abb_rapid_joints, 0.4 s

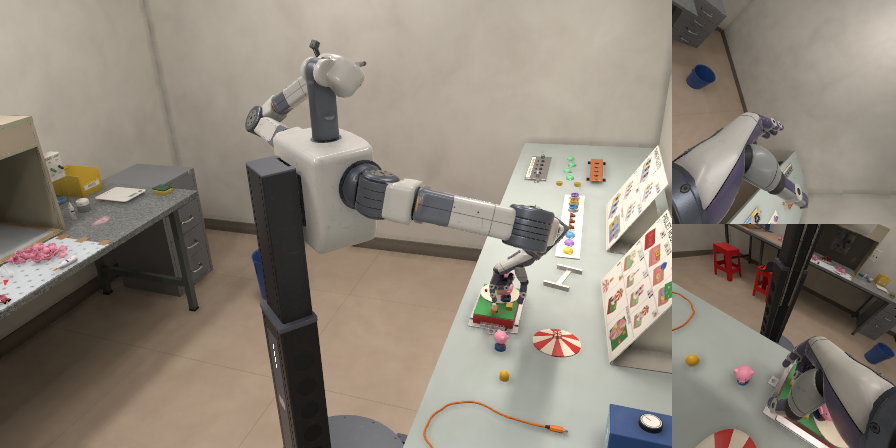R joints 76 47 -104 82 -63 91 78, 423 -287 116, -21 -23 -95, -75 66 1, 33, tips 15 13 124, 15 80 125, 6 43 74, -10 40 66, -21 39 59. L joints 96 92 -40 144 -128 109 -9, 377 445 661, 99 10 3, 8 -93 36, 96, tips 15 12 123, 21 -106 124, 4 -106 125, -13 -107 122, -28 -104 102. Torso joints 792. Base. Camera -532 -1302 990, 37 83 -42, 89 -44 -8
T_ROB_R: MoveAbsJ [76.5,47.0,-103.6,81.6,-63.2,91.2,77.7], vmax, fine, tool0;
T_ROB_R: g_MoveTo 33.1;
T_ROB_R: Set_thumb [14.9,13.5,124.3];
T_ROB_R: Set_index [14.9,80.0,125.4];
T_ROB_R: Set_middle [6.4,43.1,73.7];
T_ROB_R: Set_ring [-9.7,39.9,66.3];
T_ROB_R: Set_little [-21.2,39.3,59.3];
T_ROB_L: MoveAbsJ [95.6,92.3,-39.5,143.8,-127.9,109.1,-9.5], vmax, fine, tool0;
T_ROB_L: g_MoveTo 96.0;
T_ROB_L: Set_thumb [15.0,12.0,123.1];
T_ROB_L: Set_index [21.1,-105.6,124.2];
T_ROB_L: Set_middle [3.9,-106.2,125.3];
T_ROB_L: Set_ring [-12.6,-106.9,121.5];
T_ROB_L: Set_little [-28.1,-104.4,102.2];
Set_torso [792.3];
Set_base [0.0,0.0,0.0];

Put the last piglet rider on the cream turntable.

T_ROB_R: MoveAbsJ [72.6,55.5,-103.0,81.1,-56.6,84.5,92.2], vmax, fine, tool0;
T_ROB_R: g_MoveTo 33.4;
T_ROB_R: Set_thumb [15.0,13.2,124.3];
T_ROB_R: Set_index [14.9,80.2,125.4];
T_ROB_R: Set_middle [6.4,43.3,73.4];
T_ROB_R: Set_ring [-9.8,39.9,65.6];
T_ROB_R: Set_little [-21.2,39.3,60.1];
T_ROB_L: MoveAbsJ [95.6,92.3,-39.6,143.8,-127.9,109.1,-9.4], vmax, fine, tool0;
Set_base [0.2,0.1,0.0];
